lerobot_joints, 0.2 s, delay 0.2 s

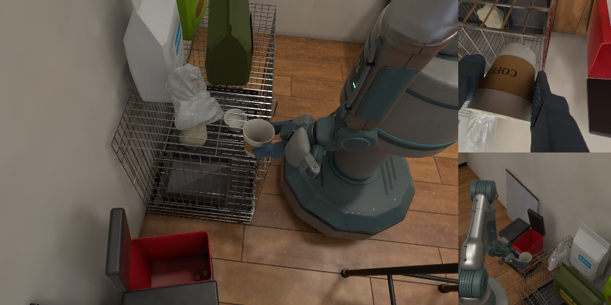R joints -51 60 131 55 -48 13, 408 229 567, 66 -15 -74, 22 97 0, 61. Torso joints 33. Camera 467 626 1190, 2 -53 -85, -99 -11 4
{"j1.pos": -51.0, "j2.pos": 60.0, "j3.pos": 130.7, "j4.pos": 54.7, "j5.pos": -47.8, "j6.pos": 13.0, "grip.pos": 68, "t1.pos": 32.7}

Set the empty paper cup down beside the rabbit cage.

{"j1.pos": -51.2, "j2.pos": 60.0, "j3.pos": 130.2, "j4.pos": 55.2, "j5.pos": -47.5, "j6.pos": 12.5, "grip.pos": 100, "t1.pos": 32.7}
